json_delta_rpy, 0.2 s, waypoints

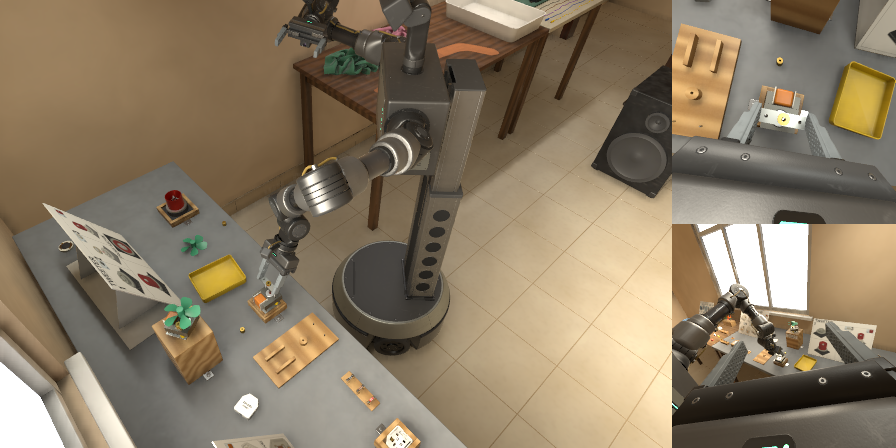R 395 -20 570, 27 96 -7, 96 -25 14, 110. L 461 503 109, 37 35 -86, 69 -73 0, 61. Base. Camera 260 1286 1216, 1 -68 -73, -100 -2 1

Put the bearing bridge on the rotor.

{"right": {"position": {"x": 0.2, "y": 0.1, "z": -0.1}}, "left": {"position": {"x": 0.1, "y": 0.1, "z": -14.2}, "grip": 0.46}}
